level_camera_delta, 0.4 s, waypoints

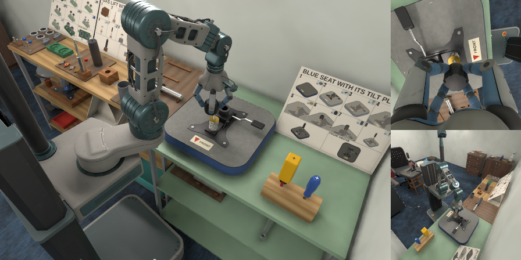R 81 721 833, 0 100 0, -100 0 9, 49, tips 0 -34 157, 34 0 157, 0 34 158, -34 0 157. Base. Camera 921, 2 72 69, 100 -2 0

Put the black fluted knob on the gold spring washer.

R514503492500498500485t500514495i478500491m500476490r523500490 B500500500
